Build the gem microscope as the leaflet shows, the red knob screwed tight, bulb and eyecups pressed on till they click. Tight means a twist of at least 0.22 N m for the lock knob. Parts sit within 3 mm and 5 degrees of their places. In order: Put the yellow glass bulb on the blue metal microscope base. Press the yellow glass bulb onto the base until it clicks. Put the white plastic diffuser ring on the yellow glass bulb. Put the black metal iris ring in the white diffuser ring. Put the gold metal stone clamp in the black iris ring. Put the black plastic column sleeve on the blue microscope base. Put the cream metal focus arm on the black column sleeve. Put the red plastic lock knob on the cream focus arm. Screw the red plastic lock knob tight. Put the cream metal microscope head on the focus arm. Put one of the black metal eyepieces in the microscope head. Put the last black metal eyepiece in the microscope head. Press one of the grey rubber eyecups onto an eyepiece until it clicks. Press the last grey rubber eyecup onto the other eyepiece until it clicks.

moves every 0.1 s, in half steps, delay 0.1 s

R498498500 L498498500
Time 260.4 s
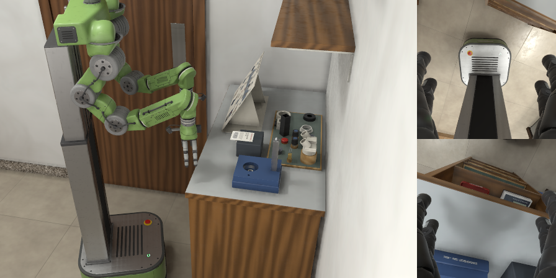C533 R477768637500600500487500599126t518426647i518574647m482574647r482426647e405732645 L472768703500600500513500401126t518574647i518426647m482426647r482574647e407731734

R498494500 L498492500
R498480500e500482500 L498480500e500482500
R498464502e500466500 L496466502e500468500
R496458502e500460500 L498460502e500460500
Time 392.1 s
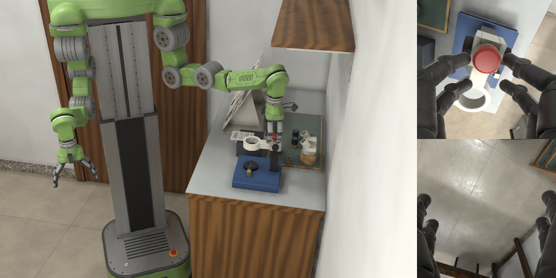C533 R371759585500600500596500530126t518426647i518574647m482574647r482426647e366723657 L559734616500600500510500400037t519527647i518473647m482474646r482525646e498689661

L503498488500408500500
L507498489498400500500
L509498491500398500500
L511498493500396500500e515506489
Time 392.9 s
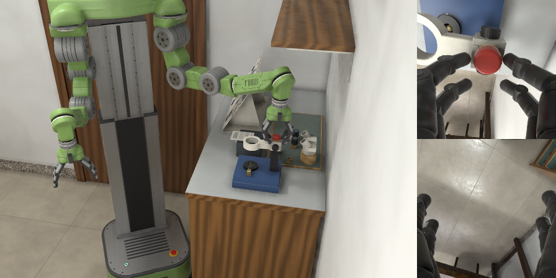C533 R371759584500600500596500530126t518426647i518574647m482574647r482426647e366723657 L564734612500600500600500500037t519527647i518473647m482474646r482526646e504693656

L511498507500398498500e510502499
L511496509500398500500e508496501
L509498513500398500500e508498503
L507500515500398500500e506500505
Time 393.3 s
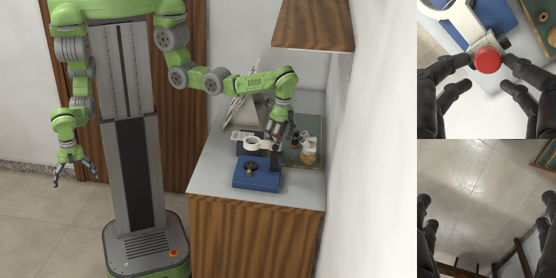C533 R371759585500600500596500530126t518426647i518574647m482574647r482426647e366723657 L567734613500600500571500571037t519527647i518473647m482474646r482526646e506693656

L504496517500398498500e501500506
L500498518500396500500e499502508
L498498518498396500500e497500508
L496498516500398500500e495502508
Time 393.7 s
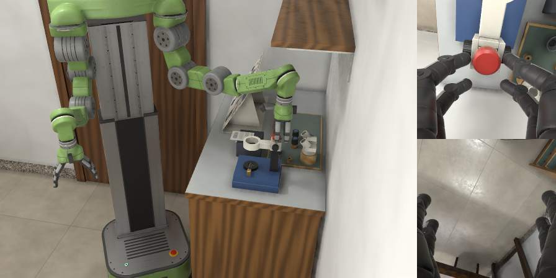C533 R371759585500600500596500530126t518426647i518574647m482574647r482426647e366723657 L568734617500600500500500600037t519527647i518473647m482474646r482526646e507693658

L492498515500398500500e493502507
L489498515500398500500e489502509
L487498513500402500500e489502509
L489498511500418500500e491500505
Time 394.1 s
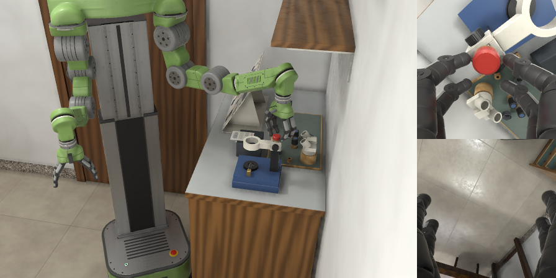C533 R371759585500600500596500530126t518426647i518574647m482574647r482426647e366723657 L566734620500600500424500565037t519527647i518473647m482474646r482526646e504694660

L491498507500442500500e494498503
L494500503500470500500e496498502
L496498502500490500500
hold
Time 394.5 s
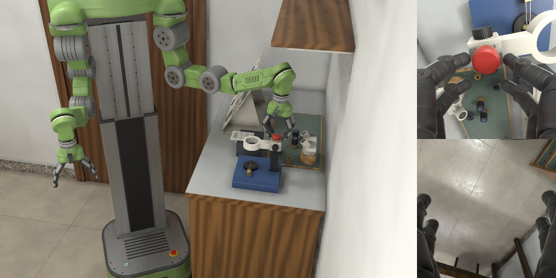C533 R371759585500600500596500530126t518426647i518574647m482574647r482426647e366723657 L565734621500600500409500541037t519527647i518473647m482474646r482526646e503694661

hold
Lt500497500i500503500m500502500r500498500
L500496502t500494500i500505500m500505500r500496500
Li500505500
L498498502500504498500t500494500i500505500m500505500r500496500
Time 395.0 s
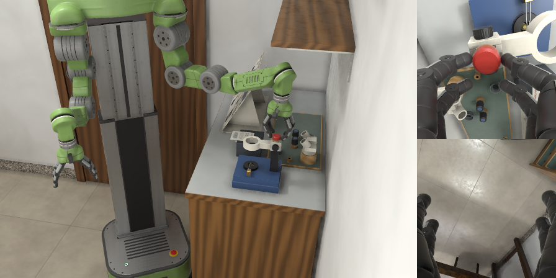C533 R371759585500600500596500530126t518426647i518574647m482574647r482426647e366723657 L566734621500600500409500541030t519523647i518476647m482476646r482524646e504693661

L500498500500522498500t500499500i500502500m500505500r500496500
L504498496500546500500i500500499r500496500
L507498495500572500500t500497499i500502499m500501500r500500501
L507500491500592500500t500487495i500517494m500513495r500487495
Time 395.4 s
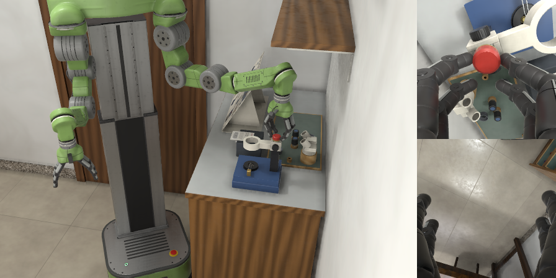C533 R371759585500600500596500530126t518426647i518574647m482574647r482426647e366723657 L566734620500600500422500562030t519522647i518477647m482481646r482520646e504693661

L507498489500600500500t500477491i500530488m500526488r500474488
L505496488500602500500t499471486i500538480m500533481r500466481
L501496486500602500500t499473487i500535482m500522487r500478487e503474494
L499496486498602500500t499475489i500533485m500515492r500485492e501484492
